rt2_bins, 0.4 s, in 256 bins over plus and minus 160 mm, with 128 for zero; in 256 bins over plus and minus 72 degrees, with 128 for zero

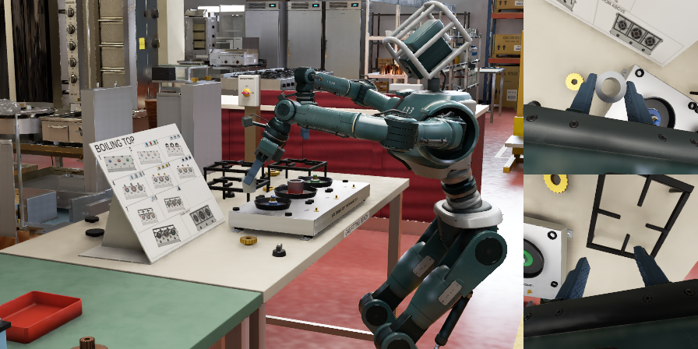R 384 -361 1010, -1 -1 -100, 0 -100 1, 64. L 608 308 982, 49 -7 -87, -14 -99 0, 40. Base. Camera 686 2290 1362, -6 -98 -18, -100 6 0

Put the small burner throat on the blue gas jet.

0 128 128 128 128 128 128 106 90 69 122 128 126 109 186 128 128 128
